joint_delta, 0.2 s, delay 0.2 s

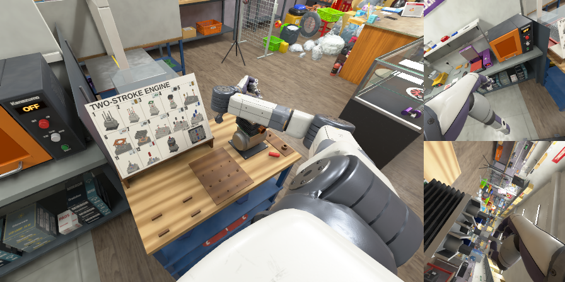R joints 22 62 -27 96 -13 -104 13, 441 -653 297, -55 -78 -29, 82 -58 2, 0, tips 18 35 106, 19 55 107, 7 45 63, -10 43 56, -22 42 51. L joints -7 80 53 110 94 -98 20, 395 467 514, 0 -17 -98, -100 -1 0, 96, tips 15 12 123, 21 -106 124, 4 -106 125, -13 -107 122, -28 -104 102. Torso joints 813. Base. Head -44 47. Camera 107 -56 725, 49 -48 -73, -70 -72 0

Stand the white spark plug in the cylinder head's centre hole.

R499494494489494505500499t501507497i501492496m500500500r500500500l501500500 B500500500
